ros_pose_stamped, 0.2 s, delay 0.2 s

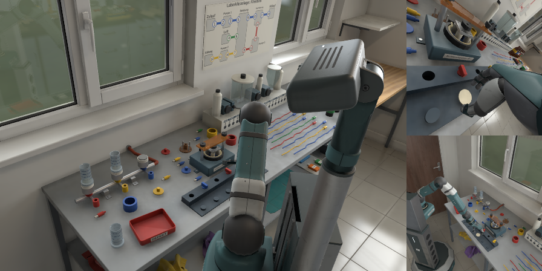R 69 -599 51, 0 0 -100, -1 -100 0, 53, tips 15 13 124, 21 80 126, 4 81 125. Base. Camera 115 641 1025, 9 -85 -53, -99 -14 5
pose: {position: {x: 0.0691, y: -0.5993, z: 0.0514}, orientation: {x: -1.000, y: 0.004, z: 0.001, w: 0.001}}
gripper: {position: 0.0529}
thumb: {thumb_x: 0.0150, thumb_y: 0.0128, thumb_z: 0.1242}
index: {index_x: 0.0211, index_y: 0.0805, index_z: 0.1256}
middle: {middle_x: 0.0036, middle_y: 0.0809, middle_z: 0.1249}
base: {forward: 0.0000, left: 0.0000, turn_left: 0.000}

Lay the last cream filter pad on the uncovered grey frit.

pose: {position: {x: 0.0690, y: -0.5994, z: 0.0373}, orientation: {x: -1.000, y: 0.004, z: 0.001, w: 0.001}}
gripper: {position: 0.0530}
thumb: {thumb_x: 0.0151, thumb_y: 0.0129, thumb_z: 0.1242}
